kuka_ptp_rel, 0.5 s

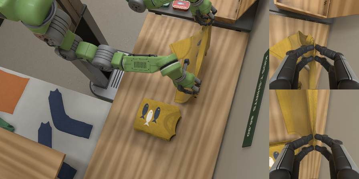R joints -1 -4 69 49 35 -108 32, 639 -179 1009, 42 3 -91, 90 7 42, 1, tips 18 -9 144, 18 9 144, -18 8 144, -18 -8 144. L joints -3 23 4 105 126 136 -45, 613 185 1010, 42 4 -91, 90 8 42, 0, tips 18 9 144, 18 -7 143, -18 -8 144, -18 8 144. Torso joints 768. Base. Camera 657 -511 2052, -25 23 -94, 93 33 -17

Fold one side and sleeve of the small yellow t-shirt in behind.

R: PTP_REL {A1 -0.95, A2 -0.03, A3 1.33, A4 3.45, A5 0.09, A6 3.49, A7 -3.43}
R: GRIP(0.0)
L: PTP_REL {A1 0.73, A2 -2.02, A3 2.87, A4 5.92, A5 -1.27, A6 -1.34, A7 1.32}
